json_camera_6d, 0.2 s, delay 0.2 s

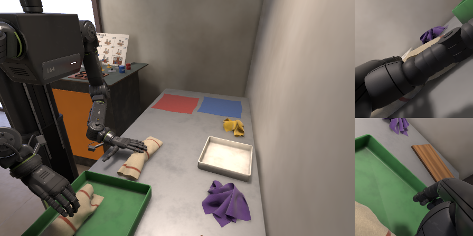R -309 220 524, -7 87 49, 96 19 -19, 81, tips 12 -11 103, 18 86 105, 3 89 105, -11 90 102, -24 88 86. L -206 179 884, 46 83 31, -85 31 42, 81, tips 102 -1 26, 23 -121 81, 4 -129 85, -14 -120 83, -32 -104 71. Base. Camera 1383, 3 -88 -48
{"right": {"position": [-0.309, 0.220, 0.524], "rotation": [0.258, -0.457, 0.851, 0.963, 0.190, -0.190], "gripper": 0.081, "thumb": [0.012, -0.011, 0.103], "index": [0.018, 0.086, 0.105], "middle": [0.003, 0.089, 0.105], "ring": [-0.011, 0.090, 0.102], "little": [-0.024, 0.088, 0.086]}, "left": {"position": [-0.206, 0.179, 0.884], "rotation": [-0.257, 0.456, -0.852, -0.852, 0.310, 0.422], "gripper": 0.081, "thumb": [0.102, -0.001, 0.026], "index": [0.023, -0.121, 0.081], "middle": [0.004, -0.129, 0.085], "ring": [-0.014, -0.120, 0.083], "little": [-0.032, -0.104, 0.071]}, "base": [0.000, 0.000, 0.000]}

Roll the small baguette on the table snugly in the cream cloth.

{"right": {"position": [-0.309, 0.220, 0.524], "rotation": [0.258, -0.457, 0.851, 0.963, 0.190, -0.190], "gripper": 0.081, "thumb": [0.012, -0.011, 0.103], "index": [0.018, 0.089, 0.104], "middle": [0.003, 0.090, 0.105], "ring": [-0.011, 0.090, 0.102], "little": [-0.024, 0.088, 0.086]}, "left": {"position": [-0.206, 0.183, 0.886], "rotation": [-0.257, 0.456, -0.852, -0.852, 0.308, 0.423], "gripper": 0.081, "thumb": [0.102, 0.000, 0.027], "index": [0.023, -0.121, 0.082], "middle": [0.004, -0.128, 0.086], "ring": [-0.014, -0.120, 0.084], "little": [-0.032, -0.103, 0.072]}, "base": [0.000, 0.000, 0.000]}
